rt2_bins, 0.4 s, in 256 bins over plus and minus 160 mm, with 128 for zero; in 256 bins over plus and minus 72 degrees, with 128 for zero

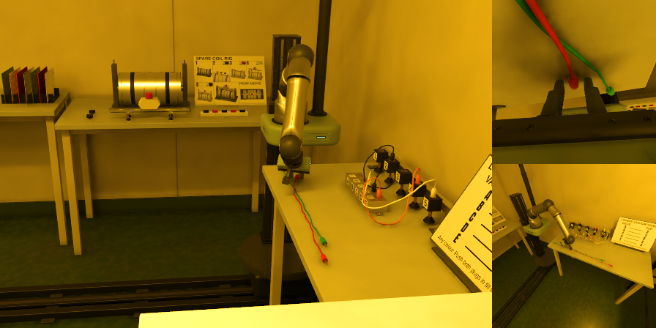R 487 -65 839, -65 27 -71, -38 -92 0, 28. Base. Camera 2217 -485 1545, -93 12 -35, 12 99 2

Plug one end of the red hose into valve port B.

0 128 128 128 128 128 128 255 128 128 128
